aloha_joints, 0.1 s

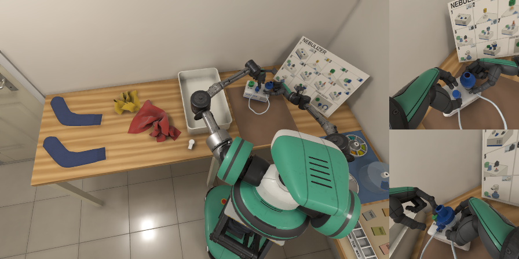R joints 98 -6 -126 37 32 29 155, 650 211 952, -27 89 -37, 96 29 -1, 27, tips 15 19 124, 16 77 125, 6 44 68, -10 41 60, -22 40 55. L joints 105 59 -90 88 86 -59 42, 624 261 995, -5 -30 -95, -99 -9 8, 32, tips 15 -24 124, 23 -70 125, 6 -70 125, -10 -40 66, -22 -39 60. Torso joints 220. Base. Camera -312 203 1997, 42 22 -88, 48 -88 1
[1.830, 1.036, -1.577, 1.540, 1.495, -1.037, 0.732, 0.33, 0.015, -0.024, 0.124, 0.023, -0.070, 0.125, 0.006, -0.070, 0.125, -0.010, -0.040, 0.066, -0.022, -0.039, 0.060, 1.718, -0.108, -2.204, 0.646, 0.556, 0.499, 2.705, 0.28, 0.015, 0.019, 0.124, 0.016, 0.077, 0.125, 0.006, 0.044, 0.068, -0.010, 0.041, 0.060, -0.022, 0.040, 0.055, 0.220, 0.000, 0.000, 0.000]

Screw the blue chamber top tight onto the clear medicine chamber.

[1.831, 1.036, -1.578, 1.542, 1.494, -1.037, 0.734, 0.33, 0.015, -0.024, 0.124, 0.024, -0.070, 0.126, 0.006, -0.070, 0.126, -0.010, -0.040, 0.067, -0.021, -0.039, 0.060, 1.736, -0.056, -2.166, 0.696, 0.498, 0.495, 2.727, 0.28, 0.016, 0.019, 0.124, 0.015, 0.075, 0.125, 0.006, 0.044, 0.074, -0.010, 0.040, 0.065, -0.021, 0.038, 0.058, 0.220, 0.000, 0.000, 0.000]
